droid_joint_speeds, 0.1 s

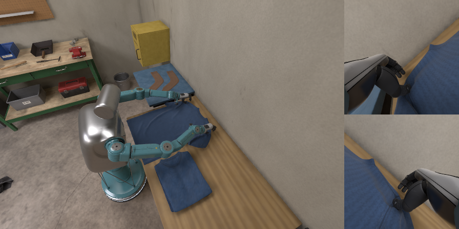R joints 88 18 -78 43 33 -31 50, 830 -206 823, 41 1 -91, 91 0 41, 32, tips 16 24 122, 22 71 125, 4 71 125. L joints 89 17 -79 43 31 -32 52, 831 196 824, 41 0 -91, -91 0 -41, 33, tips 16 -23 123, 21 -71 125, 4 -71 125. Torso joints 179. Base. Camera 232 -809 1924, 26 61 -75, 91 -41 -2

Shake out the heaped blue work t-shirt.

[0.00, -0.01, 0.00, -0.01, 0.01, 0.00, -0.01, 0.50, 0.000, 0.000, 0.000, 0.000, 0.000, 0.000, 0.000, 0.000, 0.000, 0.00, -0.01, 0.00, -0.01, 0.01, 0.00, -0.01, 0.53, 0.000, 0.000, 0.000, 0.000, 0.000, 0.000, 0.000, 0.000, 0.000, -0.001, 0.000, 0.000, 0.00]
